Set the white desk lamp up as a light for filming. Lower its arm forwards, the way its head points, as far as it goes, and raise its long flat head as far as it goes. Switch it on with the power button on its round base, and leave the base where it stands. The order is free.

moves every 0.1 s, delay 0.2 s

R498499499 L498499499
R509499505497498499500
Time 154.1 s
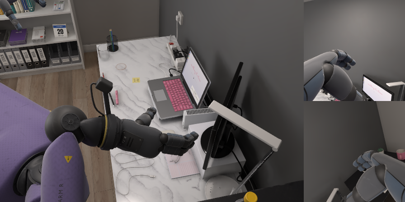C547 R510613337558545568573507433083t517489604i526592607m507592607e464634261 L410609439576559472443538427083t517511604i526408607m507408607e336650476

R526500514492495498500
R542501524488492496500
R552502531485490495500
R556503536484489495500
R556504538483489494500
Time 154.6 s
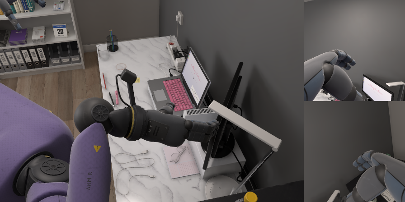C547 R527614346553554566580492441083t517489604i526592607m507592607e475631267 L410609439576559472443538427083t517511604i526408607m507408607e336650476

R553505540484488493500e529487531
R550506542485488492500e526486533
R546507545486488491500e524486535
R543509548487487491500e519482538
R537512552490485490500e517484540
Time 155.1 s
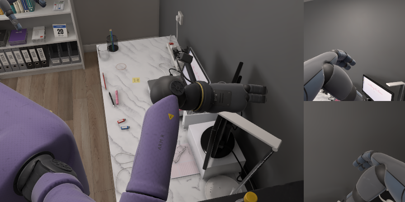C547 R557619369547567557588467466083t517489604i526592607m507592607e490624285 L410609439576559472443538427083t517511604i526408607m507408607e336650476

R529515557493484490500e519491540
R518525554500482491500e523508531
R503539544511480496500
R494544526518483501500
R492538505517491504500 L499498497
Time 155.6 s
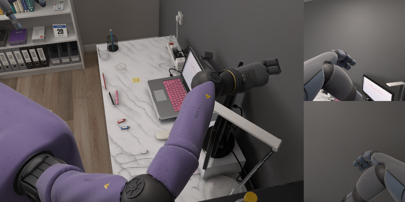C547 R571633398538564567588452496083t517489604i526592607m507592607e502625301 L410609440576559472443538427083t517511604i526408607m507408607e336650476

R492532493514496506500
R492529490513497506500
R493530490512498506500
R495530490510500505500e500574497
R497529489509501505500e494558498
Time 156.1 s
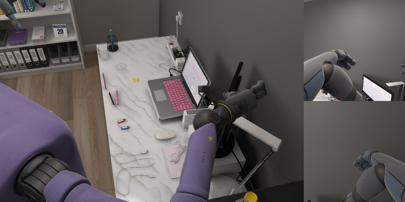C547 R568652397525546585593463493083t517489604i526592607m507592607e508661293 L410609439576559472443538427083t517511604i526408607m507408607e336650476

R498530486508502505500e489550497
R499537481509505504500e482557498
R503550475509508502500e472566499
R508557472506512497500e466569506
R513556473501517492500e463566517
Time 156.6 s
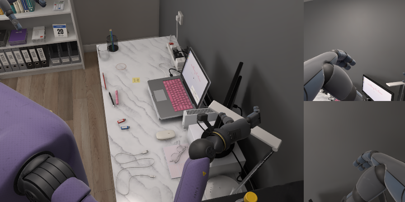C547 R569673388529533590594472481083t517489604i526592607m507592607e500694292 L410609439576559472443538427083t517511604i526408607m507408607e336650476

R515547479496520487500e465559529
R515535486492521483500e469550539
R514527491490520482500e472542547
R512520494490519483500
R508513496491515487500
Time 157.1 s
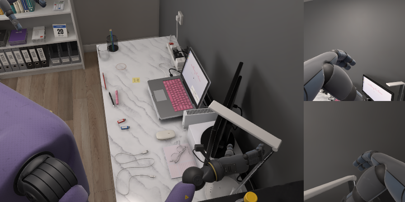C547 R578698377565528571572448455083t517489604i526592607m507592607e481724308 L410609439576559472443538427083t517511604i526408607m507408607e336650476

R503505498495507493500e488512529
R500500499
hold
hold
hold
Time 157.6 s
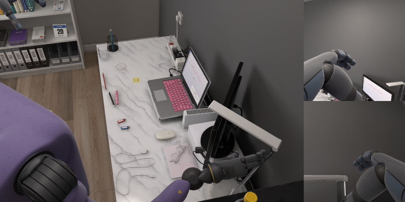C547 R581702376576525560559436451083t517489604i526592607m507592607e475731322 L410609439576559472443538427083t517511604i526408607m507408607e336650476

R499498499
R498497498
R498496498
hold
hold
R505497507504496499500
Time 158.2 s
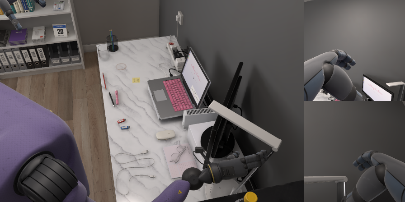C547 R581701376576525560559436451083t517489604i526592607m507592607e475731321 L410609439576559472443538427083t517511604i526408607m507408607e336650476

R512494516507491497500
R517493521509488496500
R519493523510487497500
R519495524509488498500
R517496523508490498500
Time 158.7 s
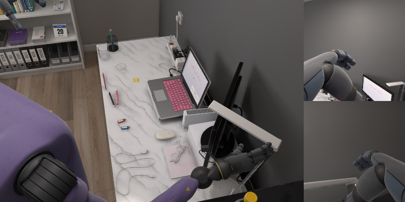C547 R588699385566513574564440453083t517489604i526592607m507592607e480728332 L410609439576559472443538427083t517511604i526408607m507408607e336650476

R513498520506492500500
R510500517505495502500
R506501510505498504500
R501502505504500506500
R499502501504501507500
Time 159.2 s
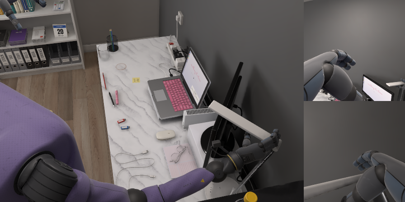C547 R595699396556504583571446455083t517489604i526592607m507592607e486723345 L410609439576559472443538427083t517511604i526408607m507408607e336650476

R498501500505500507500
R498501500505500507500
R497501500504500507500
R495501502505501508500
R493500504506501510500e502500490
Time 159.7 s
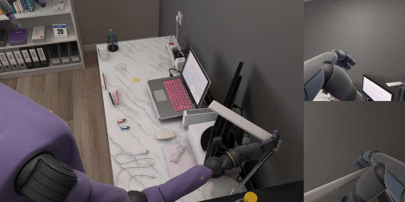C547 R595700397556505583577460450083t517489604i526593606m507593606e487723341 L410609439576559472443538427083t517511604i526408607m507408607e336650476

R490500506507501512500e503500487
R488500508509501514500m500498501
R485499510510501515500m500497501
R482498513511500517500t506501501m500496501
R478497516513500519500t512501502m500495501
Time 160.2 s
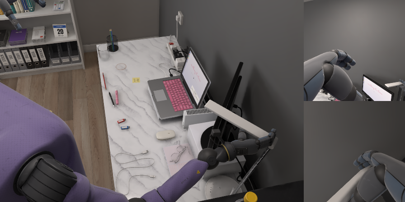C547 R590697400556504582581480445083t507488602i526595606m507595606e488723336 L410609439576559472443538427083t517511604i526408607m507408607e336650476

R476496517514501521500t514502502
R476497517514501522500t516502503m500494502e493503516
R478498516515500522500t518502503
R481499513515500522500t519502502m500494502
R486500510515500522500t519503502m500493502
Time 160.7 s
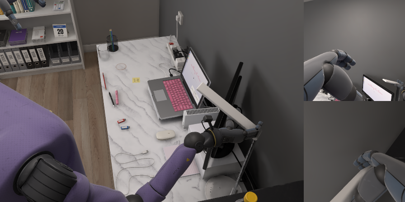C547 R579692408555503583583510445083t509488603i526594606m507594606e485724341 L410609439576559472443538427083t517511604i526408607m507408607e336650476

R493500505515500523500t519503501
R498500502515499523500t518503501
R501501499515499522500
R501501499515499522500t514503500m500493501e504492513
R501502500515499522500t514504501
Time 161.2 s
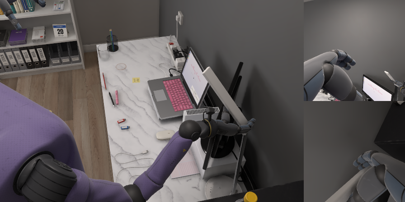C547 R576689410555501583576542449083t518488604i526593606m507593606e485722349 L410609439576559472443538427083t517511604i526408607m507408607e336650476

R501504499514500521500t512504501
R501505499513500520500m500494501
R502505498511499518500t510505501
R502506498510499517500t509505501m500495501
R502506498510500516500t509506501
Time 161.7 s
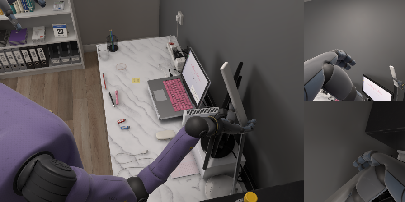C547 R578686409555499584564565459083t521487604i526591607m507591607e488718354 L410609439576559472443538427083t517511604i526408607m507408607e336650476

Rt510506502
R497507502507500511500t513506502
hold
Rt515508502
R496508502505499509500
R496507502501499504500t514508502
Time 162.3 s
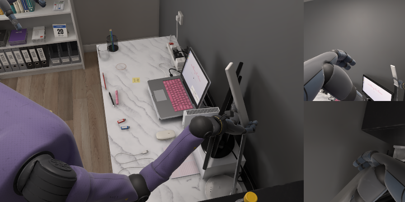C547 R580686408555499584560570461083t513487603i526592606m507592606e488717355 L410609439576559472443538427083t517511604i526408607m507408607e336650476

R495506502497500497500
R496505501496500493500e497507492
R498503500495500490500t503505501m500496501e498506489
R500499497494500489500t499501500m500497501
R499497495493500489500t494495500m500498501
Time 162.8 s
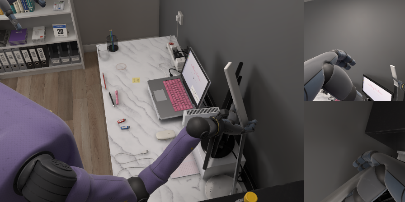C547 R579687408555500584568558456080t526495605i526590607m507590607e487720350 L410609439576559472443538427083t517511604i526408607m507408607e336650476

R495497489492501490500t493493499
R489499481490501491500m500501500
R481504472486500491500t495497499m500502499
R473513466480499489500e489515454
R468524467472496487500e486512440
